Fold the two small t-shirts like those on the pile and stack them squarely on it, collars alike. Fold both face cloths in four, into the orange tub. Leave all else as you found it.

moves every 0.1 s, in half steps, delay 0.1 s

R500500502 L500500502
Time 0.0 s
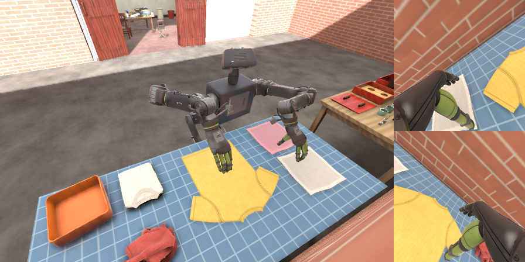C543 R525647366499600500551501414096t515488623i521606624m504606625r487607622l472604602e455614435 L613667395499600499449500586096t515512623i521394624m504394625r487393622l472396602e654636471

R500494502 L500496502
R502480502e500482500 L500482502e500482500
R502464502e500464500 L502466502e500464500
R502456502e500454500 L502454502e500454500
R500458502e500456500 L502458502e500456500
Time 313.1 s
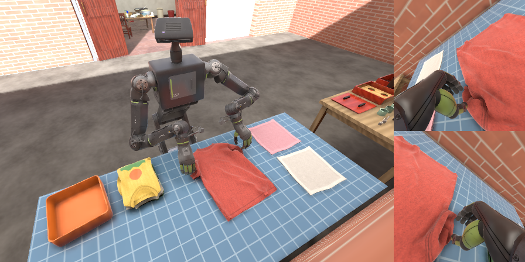C543 R492695389500600500531500405034t515522624i521571625m504572625r487572622l472574609e419684425 L563693428500600500434500575029t515475624i521431625m504431625r487430622l472429609e590660509

R500512502500498500500 L498510502
R502528502500496500500 L498528502
R502540502500494500500 L498540500
R501544504500494498500 L496542501
R500534502500494498500 L496534503502500500500
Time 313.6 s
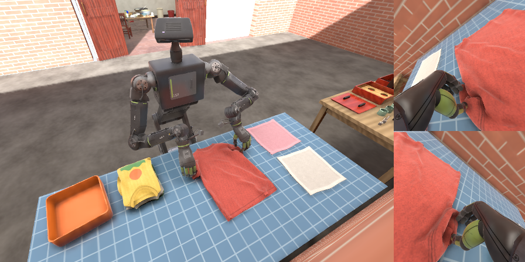C543 R492702390500600500535500406034t515522624i521571625m504572625r487572622l472574609e415686428 L563700428500600500434500575029t515475624i521431625m504431625r487430622l472429609e588662511

R500518502 L498518502
R500510502 L500508500
R498508500 L500506500
R498506500 L500506500
R498504500 L500506500
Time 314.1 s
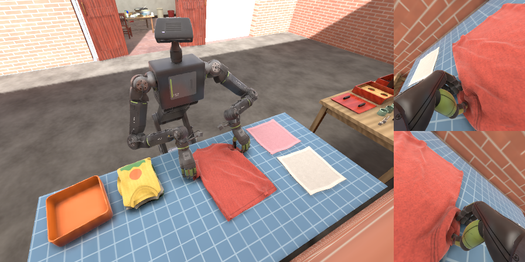C543 R492703390500600500537500407034t515522624i521571625m504571625r487572622l472574609e415686428 L563702428500600500434500575029t515475624i521432625m504432625r487430622l472429609e588663512

Rt501500501
Li501499501m500499500
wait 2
Lm500498501
R498504498500496500500 L499506504500494502500i500498500
R493504493500488500500 L502504510500482502500
R488504490500484500500 L505504515502474500500
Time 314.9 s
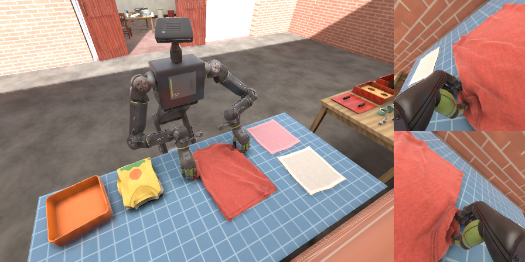C543 R492703390500600501539500408034t516522625i521571625m504571625r487572622l472574609e413685427 L563702429500600500432500573029t515475624i522431625m504431625r487430622l472429609e587664511

R486504488498482500500t499500499 L507504517502472500500
R486502488498480500500 L507504517500472500500
R486502488500480500500t498500499 L507504517500472500500i499499500
R488502486500482500500 L507504517502472500500
R488502488500482500500t498500500 L507504517502472500500m499500500
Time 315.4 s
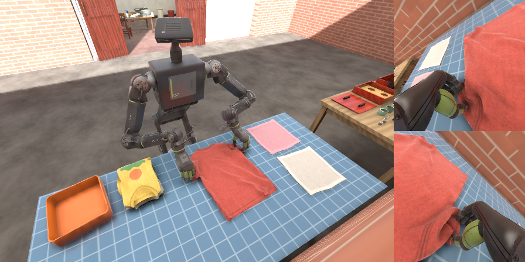C543 R489703386500600500554500416034t516522624i521571625m504571625r487572622l472574609e406682425 L565702433500600500415500553030t515475624i521431625m504430625r487430622l472429609e585667510

R488502488500480500500 L507504517502472500500
R488504488500480500500 L507504517500472500500
R488504488500482500500t499500501 L505504517500472500500i500500501m501500500
R488504490500482500500 L507504517502472500500
R488504490500482500500 L507504515502474500500
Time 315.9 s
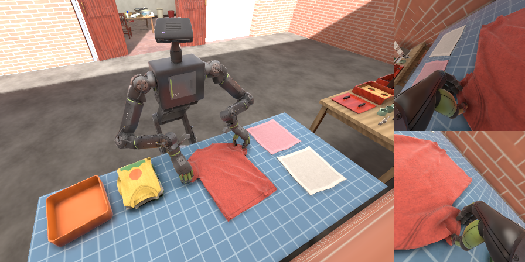C543 R486703383500600500568500427034t515523624i521571625m504571625r487572622l472574609e400678422 L566702437500600500405500530030t515475624i521431626m504431625r487430622l472429609e581671509

R486504488500482500500 L507506517500474502500
R486504488500480500500t499499500 L507506519500472502500
R488504488500480500500 L510504521502470500500i500499500
R490504489498486500500 L509504517502476500500
Rt500499500
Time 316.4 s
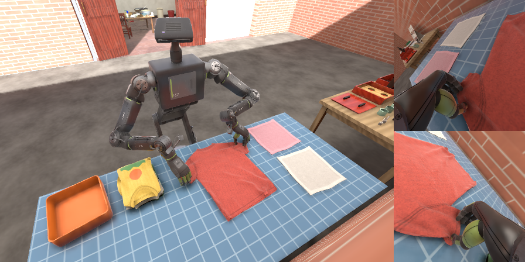C543 R483703380499600500580501440034t515523625i521571625m504571625r487572622l472574609e395674420 L568702441500600499400500506029t515475624i521432626m504431625r487430622l472429609e591655502

R498504500500498500500 Lm499500500
Li500498500
hold
Le510476488
Rt499498500
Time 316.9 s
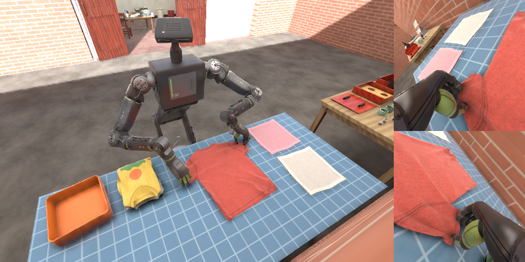C543 R482703379499600500581500442034t515523625i521571625m504571625r487572622l472574609e394674420 L568703442500600499400500503029t515475624i521432625m503431625r487430622l472429609e592653501

hold
Lm501500501
R500498502r500501500l500501500 L500496502t500503500i501495500m501497501r500497500l500497500
R500476502500496500500 L502472500500504502500m501496501e511472494
R500460502500492498500 L503454493500510500500i500495500m500497500e518452489
